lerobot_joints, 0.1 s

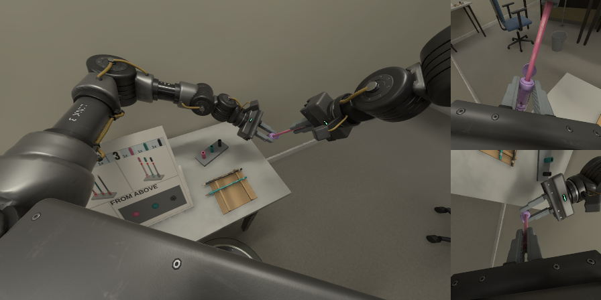R joints 109 36 -86 129 -69 -5 -153, 495 -106 238, 40 41 -82, 23 82 53, 6. L joints 93 25 -112 97 -7 17 -122, 546 -52 137, 0 -89 -45, -92 18 -36, 23. Torso joints 610. Base. Head 14 52. Camera 123 19 550, 60 15 -78, 25 -97 0
{"right_j1.pos": 109.5, "right_j2.pos": 35.9, "right_j3.pos": -86.0, "right_j4.pos": 129.4, "right_j5.pos": -69.0, "right_j6.pos": -5.4, "right_j7.pos": -152.5, "right_grip.pos": 6, "left_j1.pos": 92.9, "left_j2.pos": 24.9, "left_j3.pos": -112.2, "left_j4.pos": 96.8, "left_j5.pos": -7.0, "left_j6.pos": 16.6, "left_j7.pos": -122.1, "left_grip.pos": 21, "t1.pos": 610.5, "forward.pos": 0.0, "left.pos": 0.0, "turn_left.pos": 0.0, "pan.pos": 14.3, "tilt.pos": 51.6}

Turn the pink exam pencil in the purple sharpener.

{"right_j1.pos": 109.2, "right_j2.pos": 35.8, "right_j3.pos": -86.0, "right_j4.pos": 129.4, "right_j5.pos": -69.1, "right_j6.pos": -5.9, "right_j7.pos": -148.4, "right_grip.pos": 0, "left_j1.pos": 92.8, "left_j2.pos": 25.0, "left_j3.pos": -112.1, "left_j4.pos": 96.7, "left_j5.pos": -7.0, "left_j6.pos": 16.7, "left_j7.pos": -122.1, "left_grip.pos": 0, "t1.pos": 610.5, "forward.pos": 0.2, "left.pos": 0.0, "turn_left.pos": 0.0, "pan.pos": 14.2, "tilt.pos": 51.6}
